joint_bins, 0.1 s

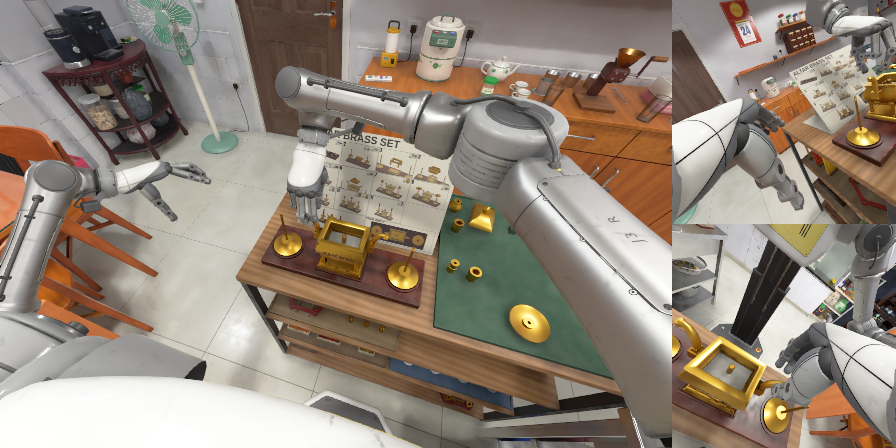R joints 94 0 -74 58 126 -96 -102, 502 197 203, -1 -1 -100, -100 1 0, 24, tips 15 31 135, 26 71 136, 7 70 136, -11 43 71. L joints -13 48 34 115 92 -69 -20, 466 524 177, 25 -38 -89, -88 30 -38, 104, tips 9 10 133, 25 -112 135, 6 -113 135, -11 -113 131. Torso joints 802. Base. Camera 127 27 656, 60 19 -78, 30 -95 0

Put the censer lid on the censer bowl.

128 128 128 128 128 128 128 59 128 128 128 128 128 128 128 128 128 128 128 128 128 128 128 128 128 128 128 255 128 128 128 128 128 128 128 128 128 128 128 128 128 128 128 128
